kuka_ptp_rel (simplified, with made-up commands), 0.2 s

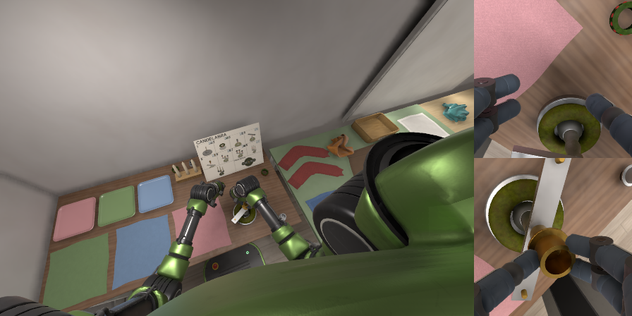R joints -13 -17 107 14 -72 141, 339 -159 181, -20 -23 -95, -61 -73 30, 21, tips 0 -19 145, 12 19 146, -12 20 146. L joints -33 -3 90 16 -50 154, 425 -33 167, 0 0 -100, 60 -80 0, 55, tips 0 37 145, 12 -36 146, -12 -35 146. Torso joints 841. Base. Head -20 58. Camera 98 -24 1073, 50 -18 -85, -34 -94 0

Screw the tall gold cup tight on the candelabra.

R: PTP_REL {A1 0.18, A2 0.18, A3 -0.14, A4 -2.86, A5 1.29, A6 8.70}
R: GRIP(6.6)
L: GRIP(55.5)
